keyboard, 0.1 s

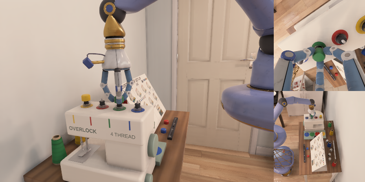R -63 138 509, 0 100 0, -17 0 98, 23, tips 0 -20 146, 17 9 146, -16 11 146. Base. Camera 414, -1 23 97, 100 4 0

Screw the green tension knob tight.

> e12 x15
